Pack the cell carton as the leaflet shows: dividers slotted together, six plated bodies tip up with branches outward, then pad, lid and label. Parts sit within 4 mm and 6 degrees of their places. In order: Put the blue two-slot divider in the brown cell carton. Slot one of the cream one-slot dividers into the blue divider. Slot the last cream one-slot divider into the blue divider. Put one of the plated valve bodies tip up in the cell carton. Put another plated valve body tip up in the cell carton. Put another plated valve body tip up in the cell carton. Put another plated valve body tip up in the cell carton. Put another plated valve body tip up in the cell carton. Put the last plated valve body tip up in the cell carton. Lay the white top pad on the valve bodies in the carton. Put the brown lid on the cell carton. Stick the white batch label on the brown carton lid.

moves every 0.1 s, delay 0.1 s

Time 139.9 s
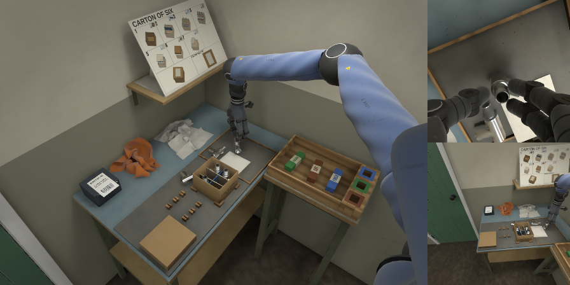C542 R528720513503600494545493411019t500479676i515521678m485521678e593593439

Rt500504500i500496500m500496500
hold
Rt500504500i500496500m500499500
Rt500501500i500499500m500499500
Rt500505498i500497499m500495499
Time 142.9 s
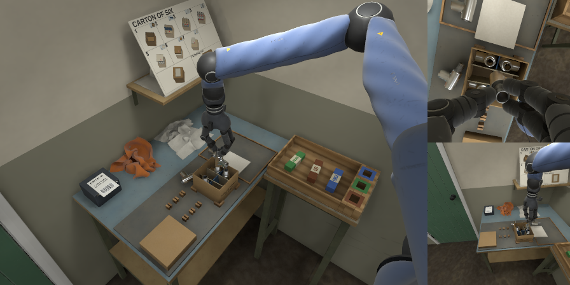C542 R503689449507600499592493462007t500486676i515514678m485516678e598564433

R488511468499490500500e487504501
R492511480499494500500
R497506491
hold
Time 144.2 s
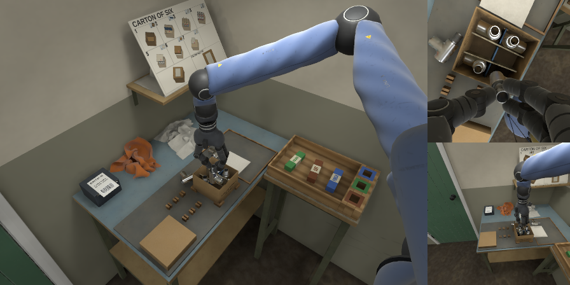C542 R499697439508600497596491472007t500486676i515514678m485516678e592567434

R500519499
R500520499
R500522498e494514503
R500523498e493515503
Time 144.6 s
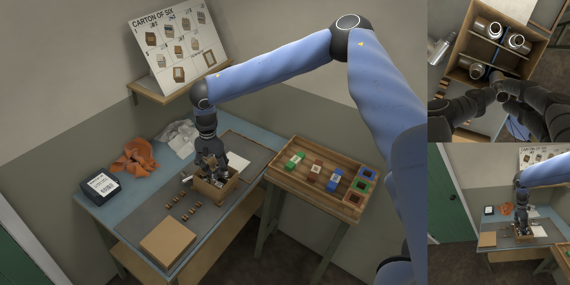C542 R500708439508600496596491472007t500486676i515514678m485516678e590575436

R500522498e494516503
R500517499e497514503
R500510499e498510502
R500506498e498506501
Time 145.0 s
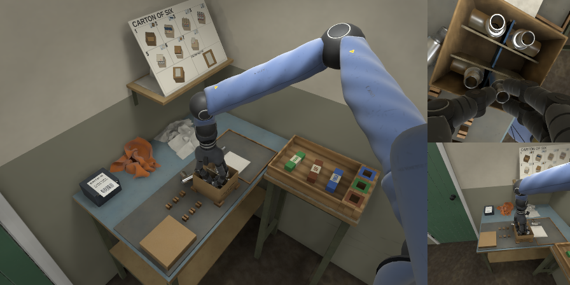C542 R500717439508600496596491472007t500486676i515514678m485516678e588579436

R500503498
hold
R500500499
hold
hold
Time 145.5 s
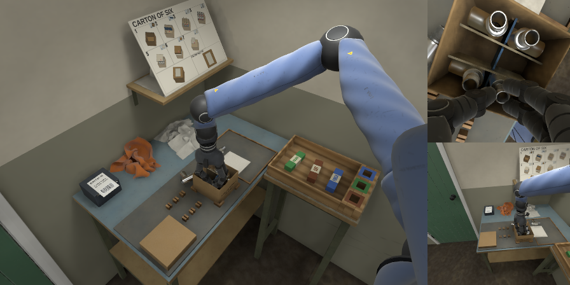C542 R499719439508600497596491472007t500486676i515514678m485516678e587580437

R501501498t500508496i500494497m500491496
Rt500503499i500498499m500497499
Rt500499500i500501500m500501500
R501500498t500498500i500502500m500502500
Ri500502500m500502500
hold
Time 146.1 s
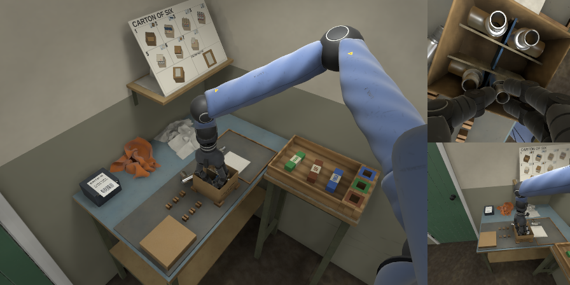C542 R500719439508600497596491472011t500484676i515516677m485518678e588580437

hold
hold
R500490498t500499500
R500480499t500498501
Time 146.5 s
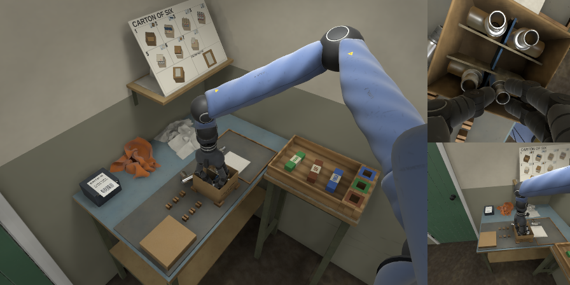C542 R500719439508600497596491472012t500483675i515517677m485519678e588580437

R500470500500501500500
R500464503500505500500m500499500
R502463515501515500500t500499500i500501500
R503467527501525501500t500499500e513491498
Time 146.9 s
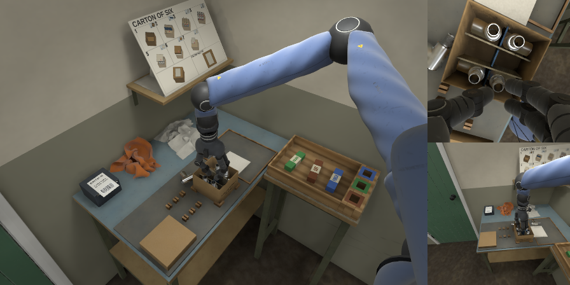C542 R500704443507600497592492461014t500482676i515517677m485519678e593573435

R504475534501531501500
R504483536501533501500t500495500i500505500m500504500
R504490536501533501500t500486500i500513500m500513500
R505494536502534500500t500479500i500521500m500520500
